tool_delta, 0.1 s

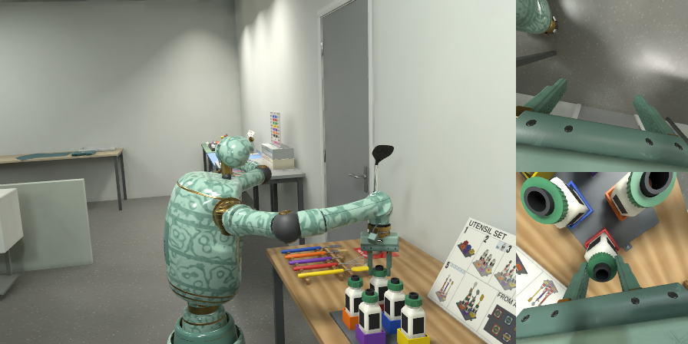R 351 558 1378, 0 100 0, -97 0 23, 42. L -192 537 2493, 0 100 0, -18 0 98, 110. Base. Camera 1502, -1 16 99, 100 5 0

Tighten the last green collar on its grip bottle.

R500500499500500499490 L500500500 B500500500
